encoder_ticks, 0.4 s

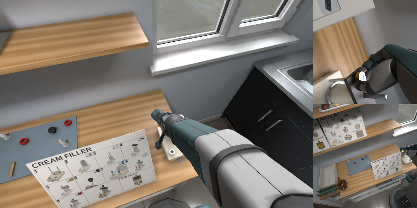R joints -87 23 118 -1 -28, 94 544 177, 29 10 -95, -33 95 0, 20, tips 15 28 124, 21 63 125, 4 64 125. Torso joints 706. Base. Head 72 54. Camera -37 242 787, 18 55 -81, 95 -31 0
1062,2306,3385,2038,1726,20,15,28,124,21,63,125,4,64,125,706,0,0,2048,2863,2666

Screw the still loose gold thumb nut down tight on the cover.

1078,2313,3360,2088,1926,5,16,45,119,21,52,121,4,59,123,706,0,0,2048,2862,2666
